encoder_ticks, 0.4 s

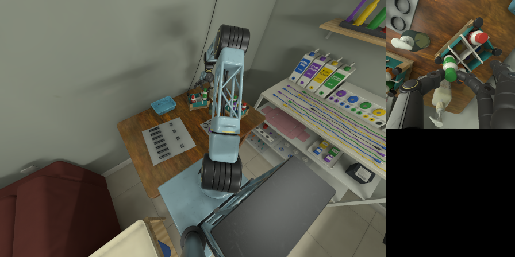R joints 41 53 10 76 -7 51 -56, 725 -465 191, 3 2 -100, 91 41 4, 19, tips 0 -22 175, 30 95 176, 0 20 177, -30 95 176. Torso joints 568. Camera -1 163 948, 47 -32 -82, -56 -83 0
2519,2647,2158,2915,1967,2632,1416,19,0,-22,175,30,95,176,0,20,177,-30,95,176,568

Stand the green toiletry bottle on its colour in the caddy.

2517,2686,2155,2911,1965,2597,1415,5,0,4,163,30,95,176,0,-20,156,-30,95,176,568
